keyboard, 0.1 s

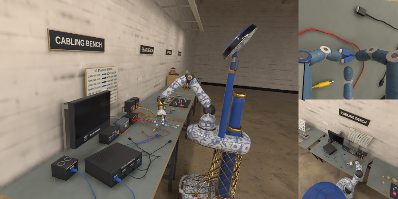R 148 620 1514, 7 84 -54, -80 -27 -53, 30, tips 0 -22 132, 20 12 133, -20 11 132. Base. Camera 702, 1 24 97, 100 -6 0

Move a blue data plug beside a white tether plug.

> d1 f1 w2 e4
